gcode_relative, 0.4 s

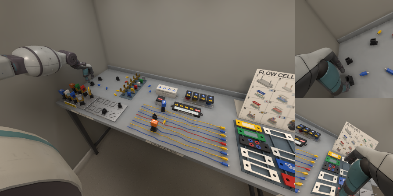R 629 -230 222, 0 0 -100, 100 0 0, 119, tips 21 -14 152, 30 130 154, 6 130 155. L 598 925 62, 0 0 -100, -86 -51 0, 20, tips 21 -30 153, 22 -86 155, 9 -54 93. Base. Head 36 40. Camera 198 50 561, 62 45 -64, 59 -81 0

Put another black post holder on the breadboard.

T2 G91 G1 X1.2 Y0.2 Z-22.7 A0.0 B0.0 C-1.4 S16.7
T2 M100 (thumb) -0.2 -1.8 0.0
T2 M100 (index) 0.3 3.6 0.1
